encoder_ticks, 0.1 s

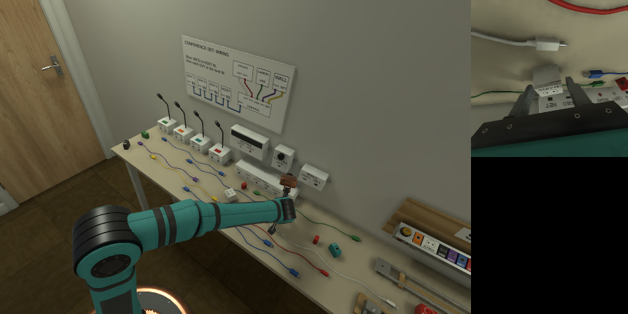R joints 13 5 112 36 42 -66, 768 -78 35, 50 28 -82, -50 87 0, 63. Base. Camera 180 -367 880, 53 54 -65, 74 -67 5
2200,2108,3318,2460,2522,1295,63,0,0,2048

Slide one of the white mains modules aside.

2200,2110,3324,2466,2515,1288,63,0,0,2048
